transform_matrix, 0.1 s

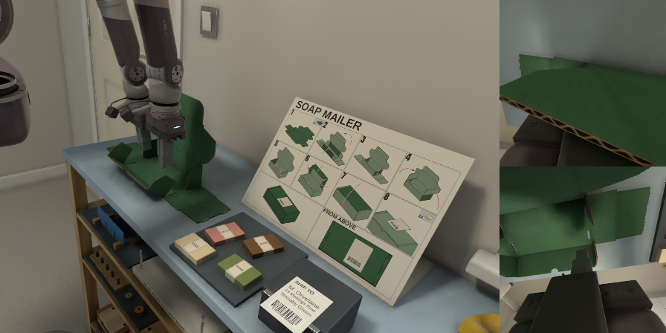R 425 -81 91, 1 1 -100, 0 -100 -1, 0. L 480 118 48, 12 0 -99, -2 -100 0, 2. Base. Camera 0 -763 479, 66 62 -43, 72 -69 11
right matrix: 1.000 -0.002 0.010 0.425 -0.002 -1.000 0.005 -0.081 0.010 -0.005 -1.000 0.091; gripper: 0.000
left matrix: 0.993 -0.024 0.116 0.480 -0.025 -1.000 -0.001 0.118 0.116 -0.002 -0.993 0.048; gripper: 0.002
base: 0.000 0.000 0.000

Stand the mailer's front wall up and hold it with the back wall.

right matrix: 1.000 -0.003 0.007 0.416 -0.003 -1.000 0.000 -0.106 0.007 0.000 -1.000 0.085
left matrix: 0.993 -0.025 0.119 0.480 -0.025 -1.000 0.000 0.118 0.119 -0.003 -0.993 0.048; gripper: 0.004
